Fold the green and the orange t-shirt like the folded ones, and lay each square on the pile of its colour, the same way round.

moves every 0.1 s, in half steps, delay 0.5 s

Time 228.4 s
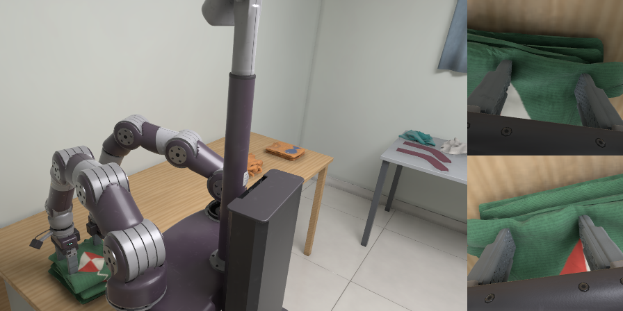C524 R399712508500600500572500430076e433593500 L377712486500600501428500569076e408600453

L501502498
R503502499
hold
R504502500 L502502496
R506502501500498500500 L503504493
R506502501 L504502491500498500500
R509502500501498498500 L505502489
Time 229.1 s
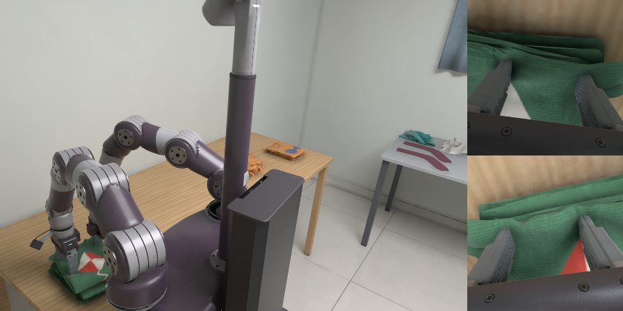C524 R399712508499600500572501431076e433593500 L377712486500600501428499569076e408601453

R511502500501498498500 L506502487498496499500
R513502499500496500500 L506502485498496499500
R515502500500496500500 L506502485498496499500
R515502500501496498500 L508502486
R513502499 L508502486498496499500
R513500501501498498500 L506502485
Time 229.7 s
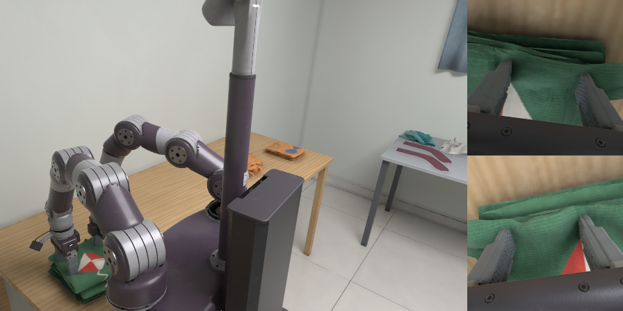C524 R400713508499600500573501431076e433593500 L377712485500600501428499569076e408600453

R513500501 L506502487
R511502500500498500500 L507502490500498500500
L506502492
R507500499499498497500
hold
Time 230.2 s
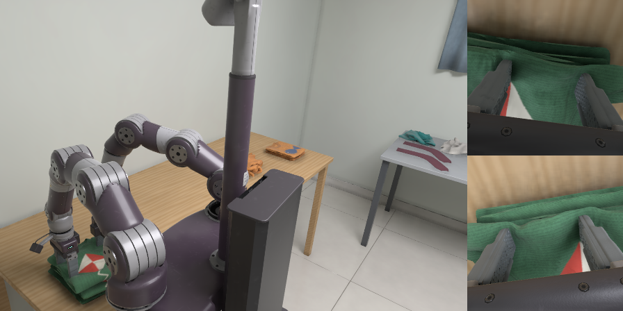C524 R402713509499600501575501434076e433592500 L378712482500600501425499567076e408599452

R504492500 L504494495
R504482500 L504484495498500499500
R504470500 L502470495
R504460500500500500504 L502460496498500499504
R507454503 L500454496
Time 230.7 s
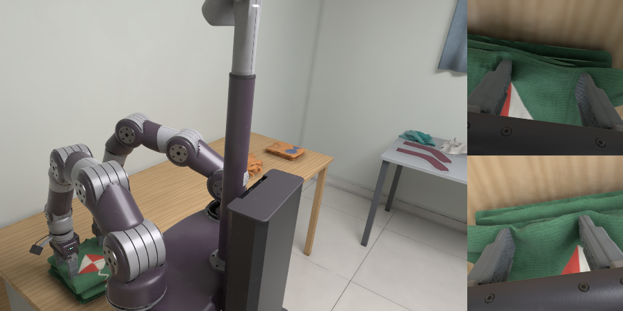C524 R403712509499600500576501435076e434592500 L379712481499600501424499565076e408598451

R509450504500500500503 L497452492500500500503
R510444507 L495446487
R514440508500500500504 L494440484500500500504
R518438510 L495436482
R520438509500500500503 L493438482500500500504
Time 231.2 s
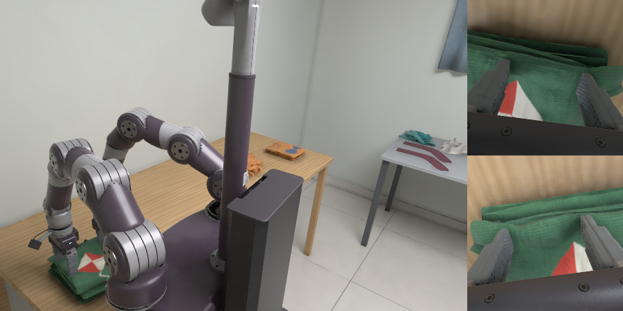C524 R404706509499600500576501435080e436587500 L379706480500600500424500565080e409594450

R518442510 L493442482
R516452509501500498504 L494450484498500499503
R513464506 L495462487
R509476504 L498476490
R505488502 L500488496500500500500
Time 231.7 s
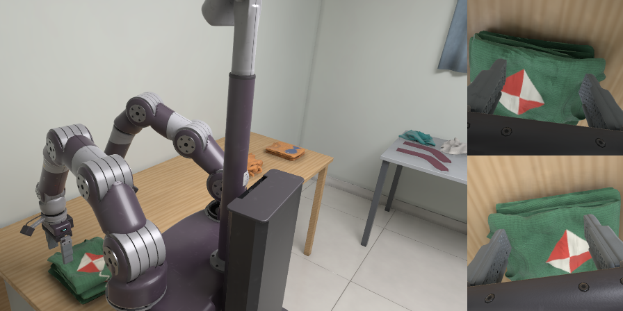C524 R407691511499600500576501435090e442575500 L377691477500600501424499565091e411583445

hold
R501498498
R501498498
hold
B500498500
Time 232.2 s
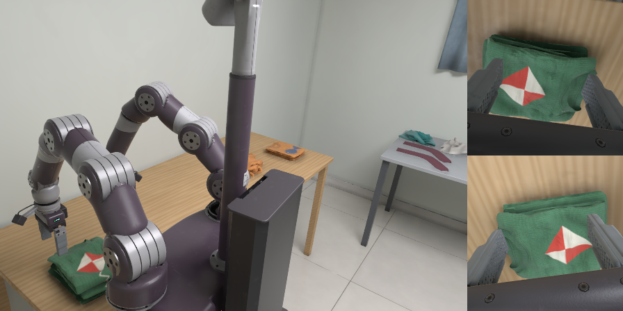C524 R410681513499600500576501435094e449567500 L376681473500600500424500565094e412575441

B500493500
B500488500
B500483499
B500478499
B500473499
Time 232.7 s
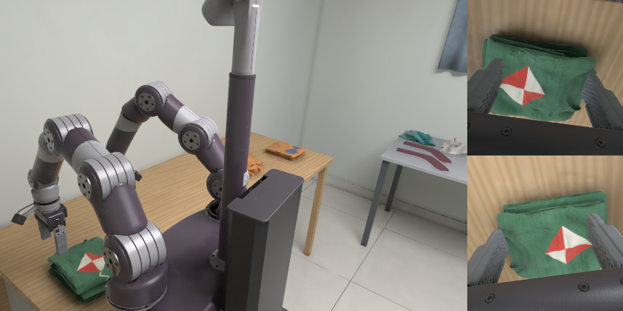C524 R410681513500600500576501435094e449567500 L375681474500600500424500565094e413575441

B500468499
B500464499
B500460499
B500456498
B500451498
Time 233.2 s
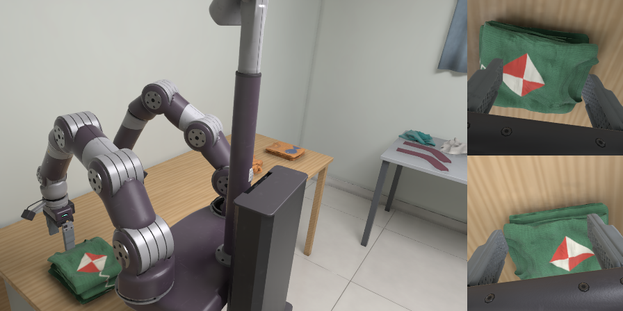C524 R414681519500600501576501435094e453567506 L379681480500600500425500566094e416575447

B501447498
B501444498
L504498502 B500440498
B500437498
B500434498
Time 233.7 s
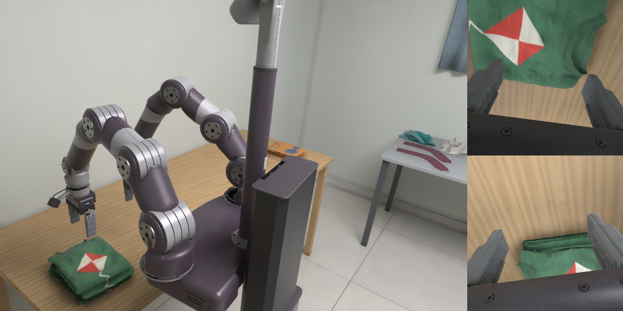C524 R425681539500600501575501434094e463567523 L390681499500600500425500566094e426575464

B500432498
B500429498
B500428498
B500426497
B500424497
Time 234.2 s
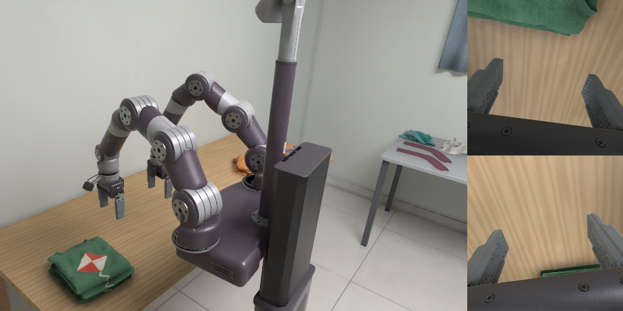C524 R441681566500600501575501434094e478567550 L406681527500600500425500566094e441575491

B500422497
B500422498
B500422498
B501422497
B500422497
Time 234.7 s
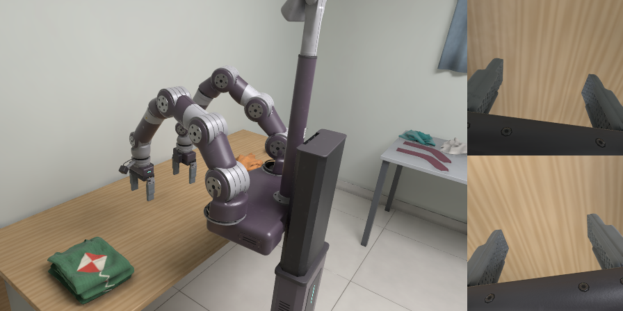C524 R461681599500600501574501433094e497567582 L425681560500600500426500567094e460575523

B500422497
B500423498
B501425497
B500426497
B500428498
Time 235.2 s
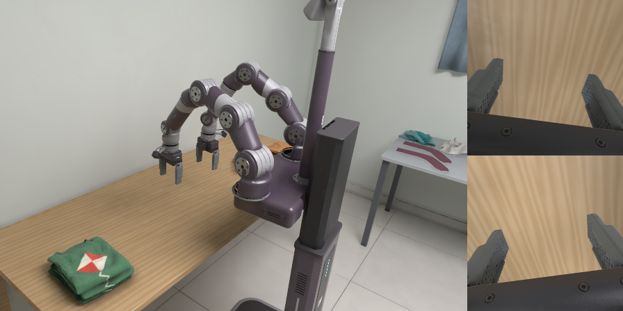C524 R483681635500600500574501432094e519567617 L447681597500600500427500568094e481575559

B500430498
B500433498
B500435498
B500438498
B500441498
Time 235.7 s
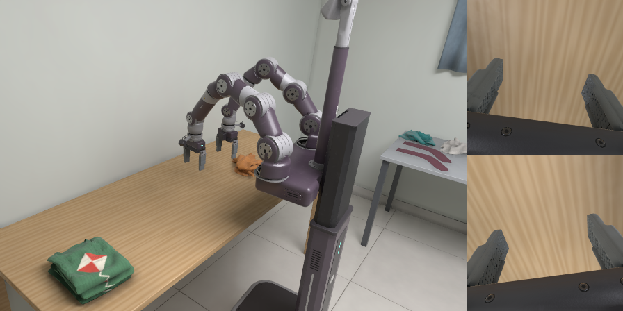C524 R504681670500600500573500432094e540567652 L468681632500600500427500569094e501575594

B500445498
B501449498
B500453498
B500457499
B500461499
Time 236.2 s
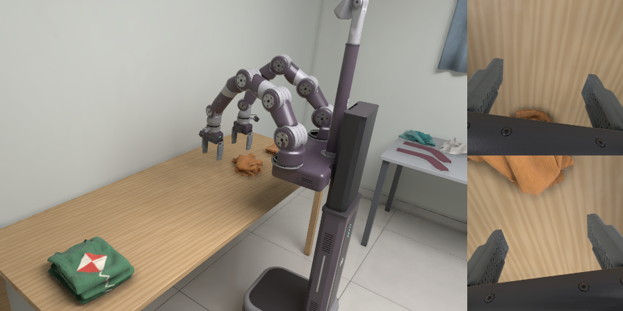C524 R523681700500600500573501431094e560567682 L487681662500600500428500569094e520575624

B500465499
B500470499
B500474499
B500480499
B500485499
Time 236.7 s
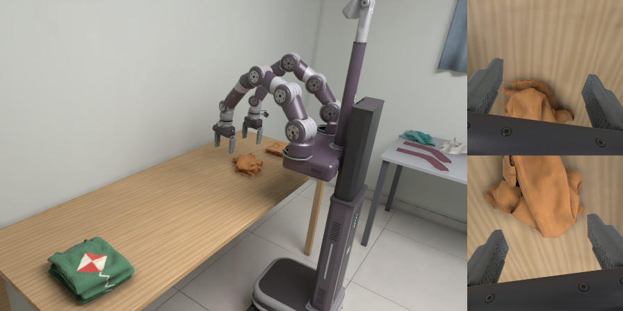C524 R537681721500600500572501431094e574567704 L500681684500600500428500569094e534575647

B500490500
B500494500
hold
hold
R501498498500500500495
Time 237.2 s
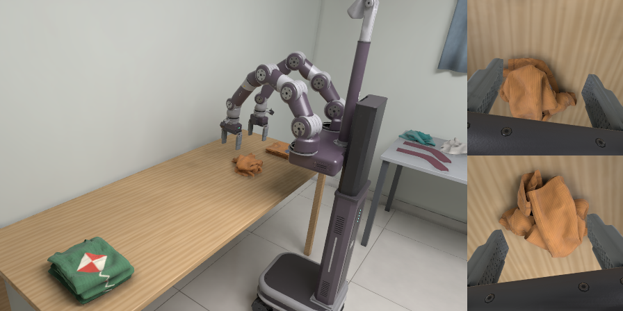C524 R545681733500600500572501431094e583567717 L508681695500600500428500570094e543575660

R502502501
R504508506500498500495
R508518512500496500500
R511524516500494500496
R511530520500494500500
